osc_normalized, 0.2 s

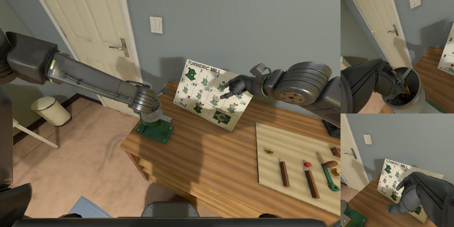R 483 -199 322, 22 60 -77, 94 -34 0, 27, tips 12 12 105, 12 67 105, 6 37 62, -8 33 55, -18 33 50. L 522 91 214, 28 -22 -93, -77 -63 -8, 7, tips 14 -27 103, 13 -55 105, 6 -38 52, -8 -36 47, -18 -35 43. Base. Head 0 49. Camera 136 -2 600, 66 0 -76, 0 -100 0

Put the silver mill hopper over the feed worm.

[0.000, 0.000, 0.000, 0.000, 0.000, 0.000, 0.34, 0.000, 0.000, 0.000, 0.000, 0.000, 0.000, 0.000, 0.000, 0.000, 0.000, 0.000, 0.000, 0.000, 0.000, 0.000, 0.000, -0.006, 0.006, 0.000, 0.000, 0.000, 1.00, -0.012, 0.164, 0.069, -0.044, -0.211, 0.100, 0.000, 0.000, 0.000, 0.000, 0.000, 0.000, 0.000, 0.000, 0.000, 0.000, 0.000, 0.000, 0.000, 0.000]
